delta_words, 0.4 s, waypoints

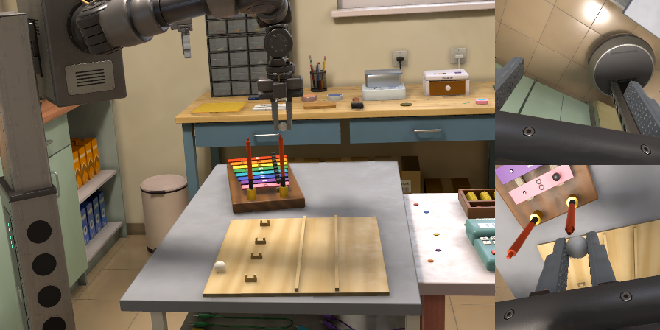R 64 389 1745, 1 100 0, 99 -1 -11, 21. L -218 257 2342, 0 100 0, 13 0 -99, 110. Base. Camera 1413, -2 27 96, 100 7 0

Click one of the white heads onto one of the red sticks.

R left 7 down 4 away 8 tipaway 0 close 9 L near 1 B500500500
